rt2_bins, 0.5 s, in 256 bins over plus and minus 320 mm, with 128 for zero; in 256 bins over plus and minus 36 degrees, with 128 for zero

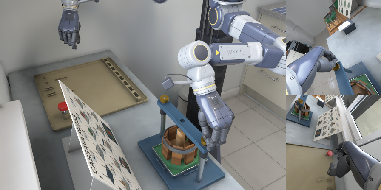R 575 -99 274, 0 0 -100, 52 85 0, 20, tips 16 23 106, 17 71 108, 6 43 74, -10 41 66, -21 39 60. L 446 535 211, 0 1 -100, -4 -100 -1, 0, tips 22 -58 117, 25 -63 127, 7 -56 125, -10 -40 64, -21 -39 58. Base. Camera 860 855 725, -43 -68 -59, -84 54 -1

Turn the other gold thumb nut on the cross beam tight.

0 128 128 128 128 128 128 202 128 128 128 128 128 128 128 128 128 128 128 128 128 128 128 128 128 128 128 128 128 255 128 127 128 128 129 128 128 129 128 128 128 126 128 128 127 128 128 128
